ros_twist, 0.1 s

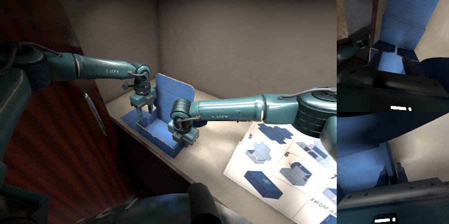R 443 17 32, 15 -9 -98, -47 -88 0, 22. L 527 208 81, -8 -2 -100, 91 -41 -7, 55. Base. Head 12 42. Camera 108 16 506, 73 15 -67, 20 -98 0

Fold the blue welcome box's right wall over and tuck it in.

right_twist: {linear: {x: 0.000, y: 0.000, z: 0.000}, angular: {x: 0.00, y: 0.00, z: 0.00}}
right_gripper: {position: 0.022}
left_twist: {linear: {x: 0.000, y: 0.000, z: 0.000}, angular: {x: 0.00, y: 0.00, z: 0.00}}
left_gripper: {position: 0.056}
cmd_vel: {linear: {x: 0.000, y: 0.000}, angular: {z: 0.00}}
head: {pan: 0.00, tilt: 0.00}
